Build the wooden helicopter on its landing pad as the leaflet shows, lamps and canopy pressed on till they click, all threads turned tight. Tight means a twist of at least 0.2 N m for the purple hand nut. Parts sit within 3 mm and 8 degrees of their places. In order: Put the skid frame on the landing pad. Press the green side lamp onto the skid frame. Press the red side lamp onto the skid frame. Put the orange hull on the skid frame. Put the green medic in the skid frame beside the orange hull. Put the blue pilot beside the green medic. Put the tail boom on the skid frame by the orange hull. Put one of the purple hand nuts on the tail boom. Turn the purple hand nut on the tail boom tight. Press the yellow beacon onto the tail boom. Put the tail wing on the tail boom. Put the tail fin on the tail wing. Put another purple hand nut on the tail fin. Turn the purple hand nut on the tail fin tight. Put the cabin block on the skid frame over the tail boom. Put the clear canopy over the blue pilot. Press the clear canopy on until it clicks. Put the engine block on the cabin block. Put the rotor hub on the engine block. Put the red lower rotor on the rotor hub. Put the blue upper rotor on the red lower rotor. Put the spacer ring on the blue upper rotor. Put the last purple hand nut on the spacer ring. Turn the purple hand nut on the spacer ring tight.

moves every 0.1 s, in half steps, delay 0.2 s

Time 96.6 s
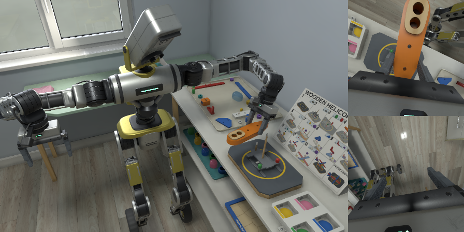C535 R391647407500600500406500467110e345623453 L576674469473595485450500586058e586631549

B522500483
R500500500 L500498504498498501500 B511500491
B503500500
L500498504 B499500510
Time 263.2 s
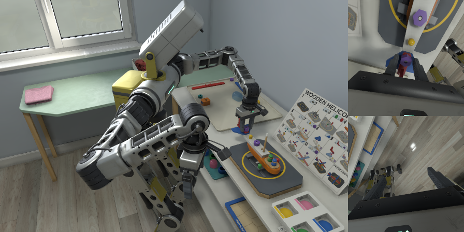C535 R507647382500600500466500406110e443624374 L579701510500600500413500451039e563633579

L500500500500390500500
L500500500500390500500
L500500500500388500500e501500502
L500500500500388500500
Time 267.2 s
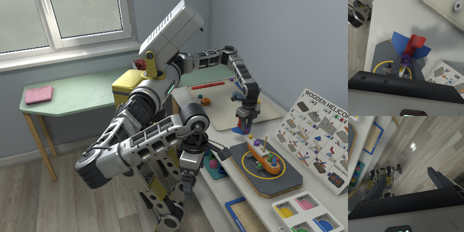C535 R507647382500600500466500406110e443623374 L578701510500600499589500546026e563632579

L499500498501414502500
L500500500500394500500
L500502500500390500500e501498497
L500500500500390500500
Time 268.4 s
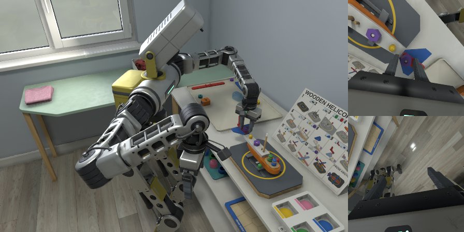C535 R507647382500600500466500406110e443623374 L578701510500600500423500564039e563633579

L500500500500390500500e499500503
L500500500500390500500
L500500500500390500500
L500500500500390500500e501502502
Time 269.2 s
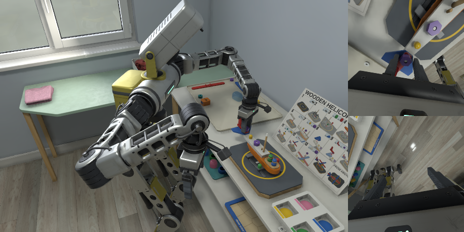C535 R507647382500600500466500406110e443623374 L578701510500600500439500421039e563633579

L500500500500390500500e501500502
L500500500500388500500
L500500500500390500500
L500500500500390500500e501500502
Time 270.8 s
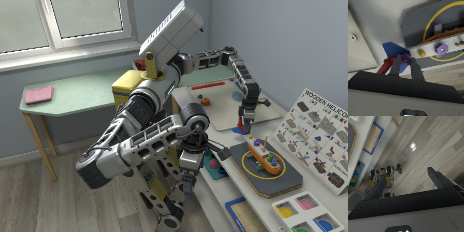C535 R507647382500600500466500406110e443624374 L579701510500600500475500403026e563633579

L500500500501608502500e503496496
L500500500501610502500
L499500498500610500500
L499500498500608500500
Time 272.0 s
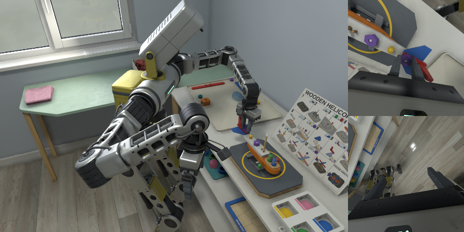C535 R507647382500600500466500406110e442623374 L579701510500600500447500585026e563633579

L500500500500500500500
hold
hold
L500500500500514500490
L500500500500530500500
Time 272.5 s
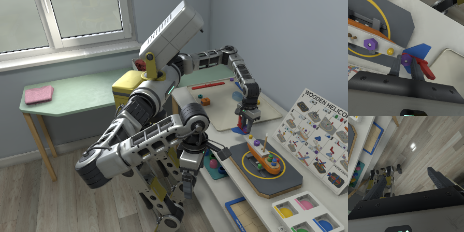C535 R507647382500600500466500406110e443623374 L579701510500600500451500587026e563632579

L500500500500538500500
L500500500500538500500
L500500500500536500500
L500500500500536500500
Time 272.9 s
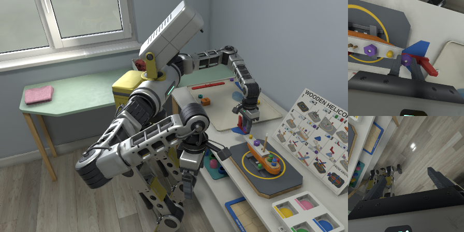C535 R507647382500600500466500406110e443623374 L579701510500600500471500596026e563632579

L500500500500538500500
L500500500500538500500e500494500
L500500500500536500500
L499500498500538500500
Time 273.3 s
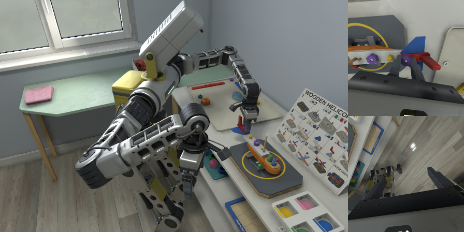C535 R507647382500600500466500406110e443623374 L579701510500600500498500600026e563632579

L499500498500538500500
L499500498500538500500
L500500500500538500500
L500500500500540500500
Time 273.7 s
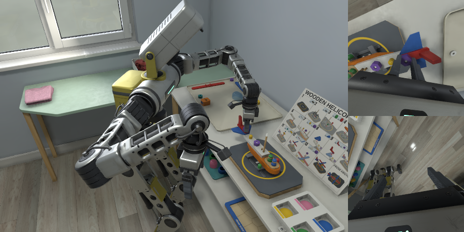C535 R507647382500600500466500406110e443623375 L579701510500600500524500597026e563632579

L500500500500540500500
L499500498500538500500
L497500499500530500500
L500500500500494500500
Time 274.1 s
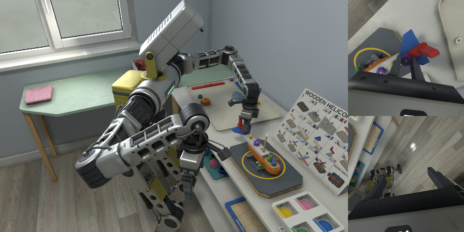C535 R507647382500600500466500406110e443623374 L579701510500600500549500587026e563632579

L500500500500486500500
hold
hold
hold
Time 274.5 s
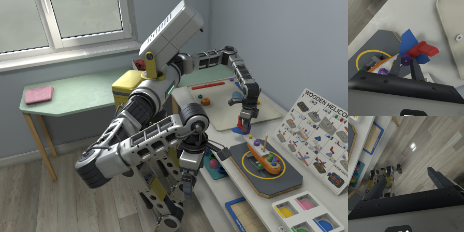C535 R507647382500600500466500406110e442623374 L578701510500600500551500586025e563633579

L503500501500502500500
L503500501500506500500
L500500500500506500500
hold
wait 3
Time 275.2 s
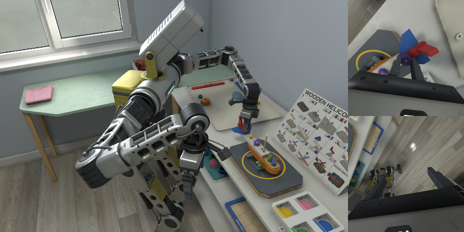C535 R507647382500600500466500406110e443623374 L579701510500600500552500585025e563633579

L497500499500504500513
hold
hold
hold
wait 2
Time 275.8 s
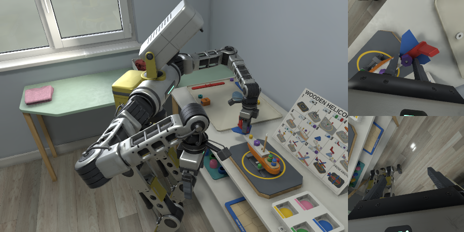C535 R507647382500600500466500406110e442623374 L579701510500600500553500585038e563633579

L502482499
L501462502
L498436510
L495424522500496500534
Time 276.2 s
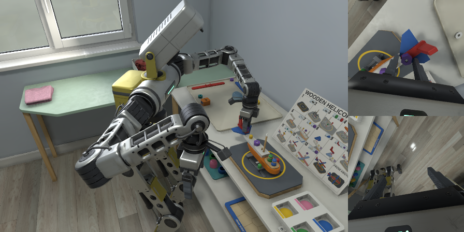C535 R507647382500600500466500406110e443623374 L579698510500600500554500584038e563632579

L493440553500476500500e473472554
L487470582500456500500e459484574
L487494600501442502500
L488506602501436502500
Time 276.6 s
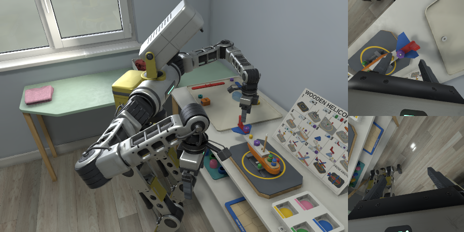C535 R507647382500600500466500406110e443623374 L578686518500600499544500590072e560627585

L492514602500436500500
L494518601500436500500
L497520602501436502500
L498524599503436501500
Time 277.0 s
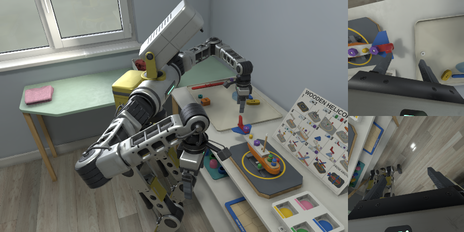C535 R507647382500600500466500406110e443623374 L575687539500600499499501600072e548628603

L495526598502438499500
L489528599500438500500
L483526597500436500500
L478526596502436499500
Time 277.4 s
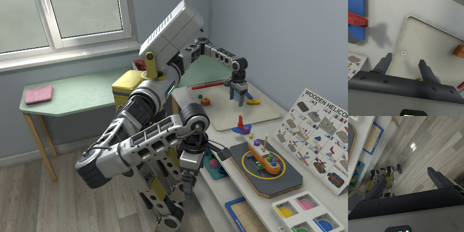C535 R507647382500600500466500406110e443623374 L574692561500600500454500589072e532632616

L471526595502436499500
L463526592500438500500e410512522
L455526589501438502500e412514517
L450526583500436500500e413512509
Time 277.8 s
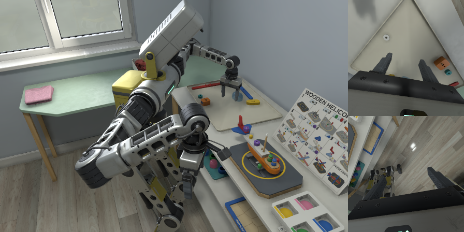C535 R507647382500600500466500406110e443623374 L569698581501600500418501557072e514634623

L443528579500436500500e409508505
L437528576500438500500e406506500
L433528571501438502500e414504493
L434526564501440502500e417500490
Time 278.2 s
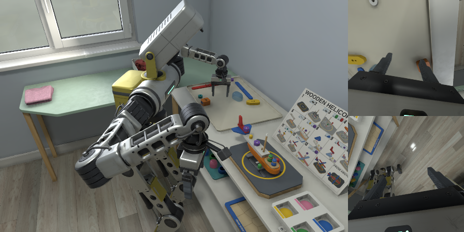C535 R507647382500600500466500406110e443623374 L558704599500600499401500514072e494637626

L442524553502448499500e429504486
L450520543502458499500
L463514529500470500500
L477508520501480502500
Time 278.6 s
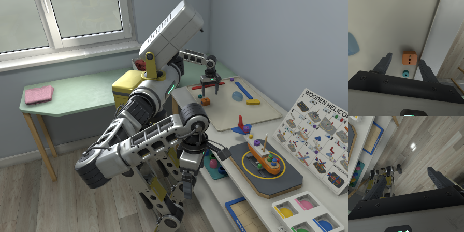C535 R507647382500600500466500406110e443623374 L544709611500600500404501473072e477637624

L489504510
L497502504500498500500
L500500500
hold
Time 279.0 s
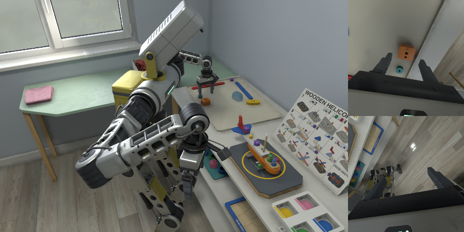C535 R507647382500600500466500406110e443623374 L540711615500600500408500461072e471637623

hold
L500516500500500500497
L498534501
L498544501e510510502
L497542499e512514501
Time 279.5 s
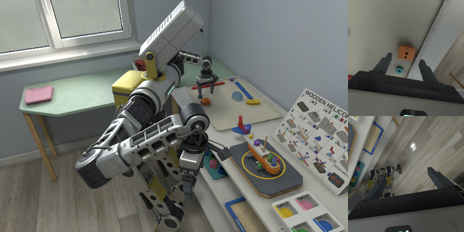C535 R507647382500600500466500406110e443623374 L540712615500600500408500461070e471637623

L500534500e510510502
L500526500
hold
L500504500
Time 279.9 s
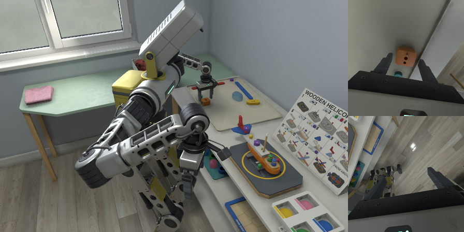C535 R507647382500600500466500406110e443623374 L539721615500600500408500461069e473639623

hold
L500500500500500500460
L500500500500500500460
L500500500500500500460
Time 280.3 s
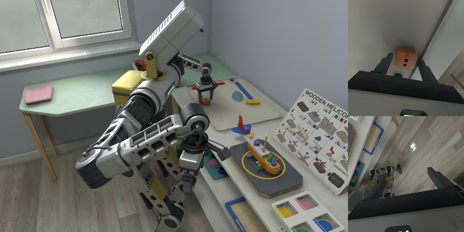C535 R507647382500600500466500406110e443623374 L540722615500600500408500461069e474640623

L500500500500500500490
L500500500500500500490
L500500500500500500490
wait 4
L512492488
L525482474
L546472457
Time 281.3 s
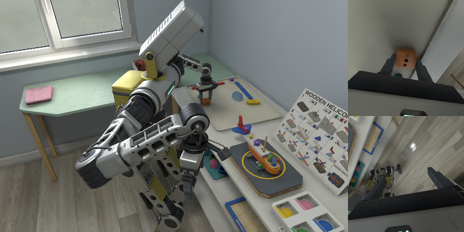C535 R507647382500600500466500406110e443623374 L540722615500600500408500461052e474640623

L559464444e563504511
L567456433500502500500e576506509
L567454427e581502507
L562454422e586498502
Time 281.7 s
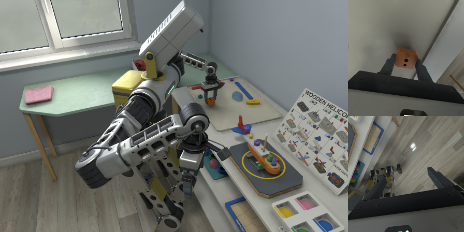C535 R507647382500600500466500406110e443623374 L548717607500600500408500461052e482639625

L558454418500502500500
L553454413
L548454412
L542454408
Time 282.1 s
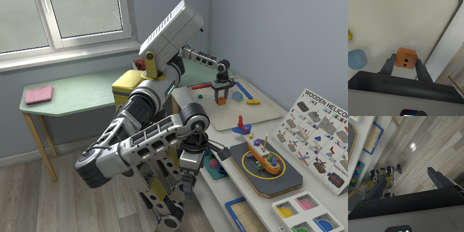C535 R507647382500600500466500406110e442623374 L562707590500600500407500462052e501639626

L533456405498502501500
L525458403
L520458401
L517456400
